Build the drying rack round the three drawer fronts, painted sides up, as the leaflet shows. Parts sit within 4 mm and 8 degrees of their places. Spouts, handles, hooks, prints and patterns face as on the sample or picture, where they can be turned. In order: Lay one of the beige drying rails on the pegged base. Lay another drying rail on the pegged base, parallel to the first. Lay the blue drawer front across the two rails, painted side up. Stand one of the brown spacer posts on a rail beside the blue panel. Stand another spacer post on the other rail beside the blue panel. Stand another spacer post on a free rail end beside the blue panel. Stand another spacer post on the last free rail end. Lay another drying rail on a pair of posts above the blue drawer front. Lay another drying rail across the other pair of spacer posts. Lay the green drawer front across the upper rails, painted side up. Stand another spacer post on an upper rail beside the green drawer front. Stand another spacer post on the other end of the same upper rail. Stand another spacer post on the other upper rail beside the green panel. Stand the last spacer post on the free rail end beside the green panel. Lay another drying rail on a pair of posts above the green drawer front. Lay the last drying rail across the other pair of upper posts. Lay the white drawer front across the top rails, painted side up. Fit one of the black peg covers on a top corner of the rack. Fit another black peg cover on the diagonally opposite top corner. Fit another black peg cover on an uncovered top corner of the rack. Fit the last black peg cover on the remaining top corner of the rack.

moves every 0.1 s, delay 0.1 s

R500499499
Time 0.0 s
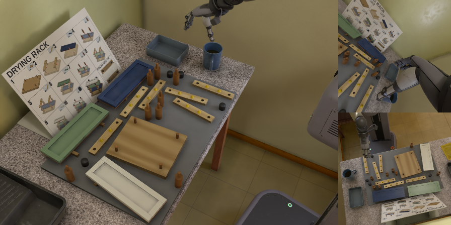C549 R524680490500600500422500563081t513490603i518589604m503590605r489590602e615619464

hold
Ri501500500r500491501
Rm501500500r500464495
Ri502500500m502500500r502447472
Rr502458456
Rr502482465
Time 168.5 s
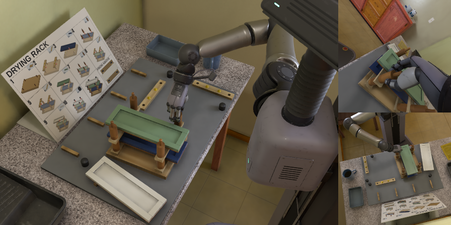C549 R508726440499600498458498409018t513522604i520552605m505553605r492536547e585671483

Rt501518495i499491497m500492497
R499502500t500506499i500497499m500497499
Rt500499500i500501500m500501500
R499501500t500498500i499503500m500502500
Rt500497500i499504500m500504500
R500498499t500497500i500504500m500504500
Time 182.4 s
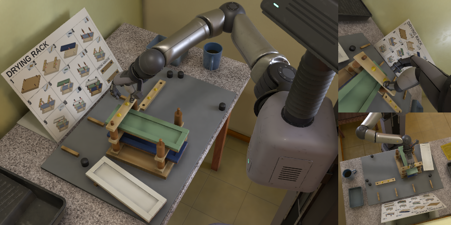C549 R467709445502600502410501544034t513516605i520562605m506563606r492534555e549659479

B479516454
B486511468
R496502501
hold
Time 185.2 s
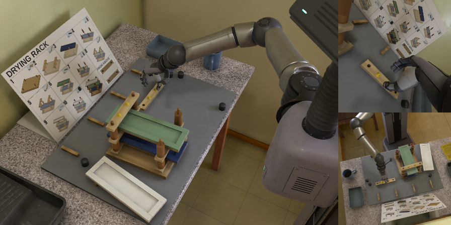C549 R485744493500600500412501548037t513515605i520564605m506564606r492534555e574670475

R500516502
R500508500500500500500
hold
R500500499
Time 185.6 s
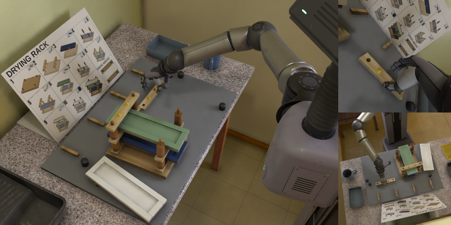C549 R485751496500600500412500548037t513515605i520564605m506564606r492534555e571672475

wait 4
R500498499
hold
hold
hold
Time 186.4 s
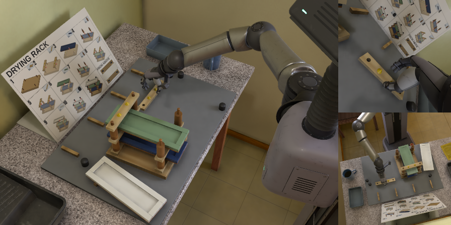C549 R485751496500600500412500548037t513515605i520564605m506564606r492534555e571672475

R500505499
R500511499
R500516499
R500516499
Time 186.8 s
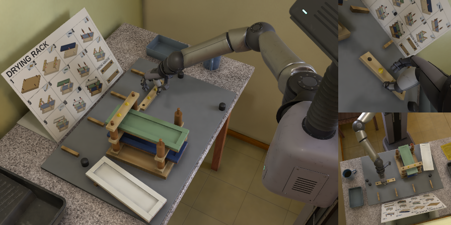C549 R484754496500600500412500548037t513515605i520564605m506564606r492534555e570673475

R501512499
hold
hold
hold
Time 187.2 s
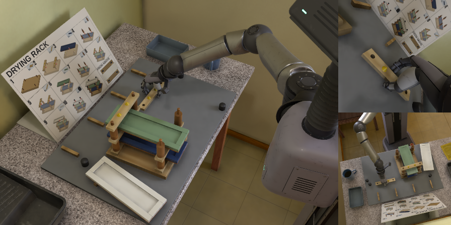C549 R485757496500600500412500548037t513515605i520564605m506564606r492534555e568674474

hold
Rt500505500i500496500m500495500
Rt500506500i500495500m500494500
Ri500495500m500494500
Rt500505500i500495500m500494500
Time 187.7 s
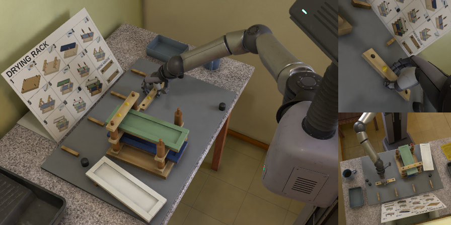C549 R485758496500600500412500548028t513519605i520560605m506559606r492534555e568674474

Rt500505500i500495500m500496500
Rt500500499i500495500m500499499
Rt500506498i500498499m500496498
Rt501516495i499495498m499492496r500500498
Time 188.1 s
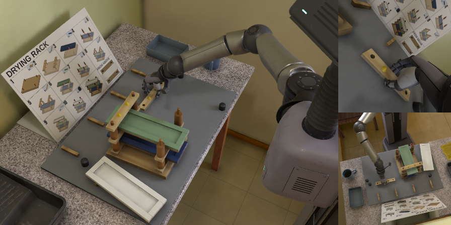C549 R485757496500600500412500548025t513519605i520556606m506557606r492534555e568674474

Rt502525492i498491497m499488496
Rt503525492i498490497m499488496r500500498
R500497499i499489497m500488495r500500498
R500491499t502523492r500500498
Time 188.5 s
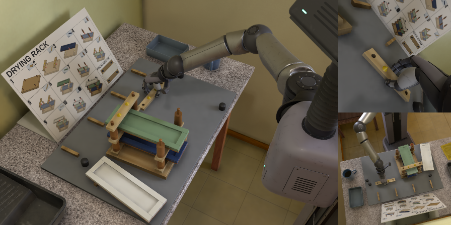C549 R485758496500600500412500548022t513522604i519557605m505556605r492534553e568674474

R500482498r500500498
R501466494m499488495r500500498
R502451489
R504441484r500500498
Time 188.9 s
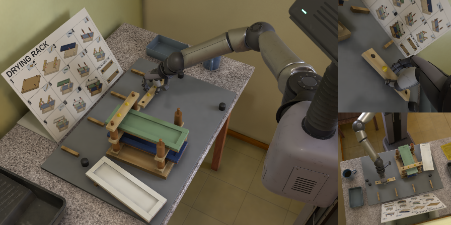C549 R485751495500600500412500548022t513522604i520556605m506556605r492534550e570672475

R506436479500499500500
R506435476e527486504
R506435475r500501498e524489502
R506439476500499500500
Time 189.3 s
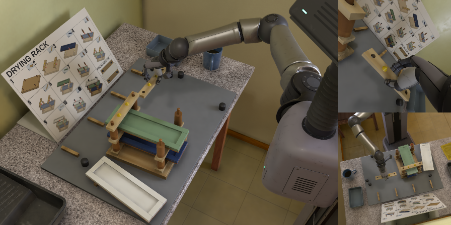C549 R486731489500600500412500547022t513522604i520556605m506556605r492534549e578666476

R506445477
R505458479
R505471480
R505482475499499500500
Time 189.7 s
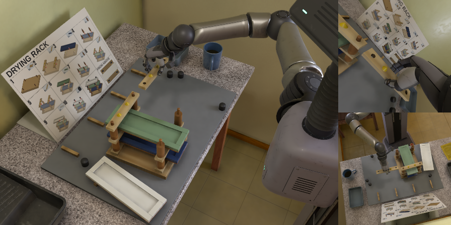C549 R488715482500600500412500547022t513522604i520556605m506556605r492535547e583663476

R507489467
R511492454
R513493443500498500500
R515493436
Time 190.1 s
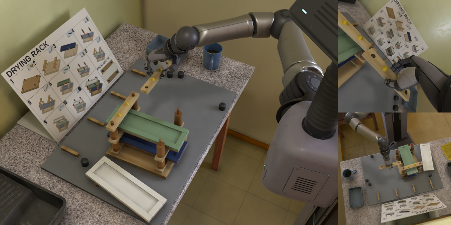C549 R490711471500600499411500546022t513522604i520556605m506556605r492535547e585663476

R515493433500498500500
R515493432499498500500
R516494432499498500500
R516494433499498500500e478493498
